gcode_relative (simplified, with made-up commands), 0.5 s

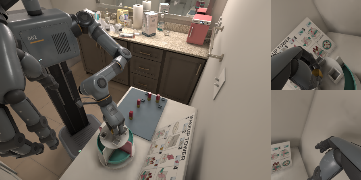R 701 -169 579, -2 23 -97, 86 -49 -14, 96, tips 17 -13 122, 29 106 123, 6 107 125, -18 107 121. L 607 4 208, 0 -2 -100, -100 -5 0, 17, tips 17 -31 122, 25 -64 123, 6 -66 123, -13 -40 62. Camera 910 -172 769, -52 52 -68, 69 72 3

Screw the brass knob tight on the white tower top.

T1 G91 G1 X0.0 Y0.4 Z0.0
T2 G91 G1 X-1.8 Y1.4 Z0.1 A0.4 B-0.2 C-37.7 S2.5
T2 M100 (index) 0.0 1.1 0.0
T2 M100 (ring) -0.1 0.0 -2.5
